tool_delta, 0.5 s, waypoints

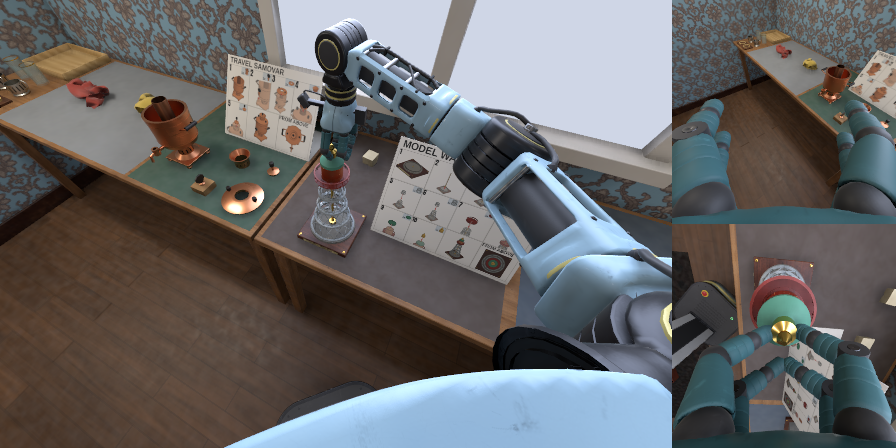R 9 408 499, 0 100 2, 36 -2 93, 16, tips 18 -16 130, 19 16 131, -19 5 128, -19 -5 128. L -604 214 168, -43 38 82, 88 0 47, 112, tips 19 66 131, 19 -66 131, -19 -66 131, -19 66 131. Base. Head -18 54. Camera 723, 0 81 59, 100 0 0

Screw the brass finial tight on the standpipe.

R502492499500499550486t500521490i500466480m500476485r500523485 L500500500i500500500m500500500r500500500 B500500500 E500500
